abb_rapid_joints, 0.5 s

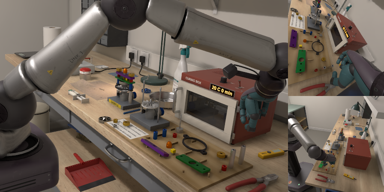R joints 43 47 9 58 31 75 -95, 590 -270 140, 0 0 -100, 65 76 0, 16, tips 17 25 106, 17 68 107, 7 43 74, -10 40 66, -21 39 60. Torso joints 665. Base. Camera -97 -702 456, 58 75 -31, 80 -59 7
MoveAbsJ [42.7,47.1,9.2,58.3,31.3,74.8,-94.6], vmax, fine, tool0;
g_MoveTo 15.9;
Set_thumb [16.8,25.1,106.4];
Set_index [17.1,68.4,107.5];
Set_middle [6.5,43.5,74.2];
Set_ring [-10.0,40.5,66.2];
Set_little [-21.0,38.8,59.6];
Set_torso [665.5];
Set_base [0.0,0.0,0.0];

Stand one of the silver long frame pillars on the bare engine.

MoveAbsJ [43.1,49.7,9.6,60.3,31.4,71.3,-97.5], vmax, fine, tool0;
g_MoveTo 15.8;
Set_thumb [16.8,25.1,106.7];
Set_index [16.7,68.4,107.4];
Set_middle [6.5,43.7,73.6];
Set_ring [-10.1,40.5,66.2];
Set_little [-20.7,38.6,59.7];
Set_base [0.0,-0.1,0.0];
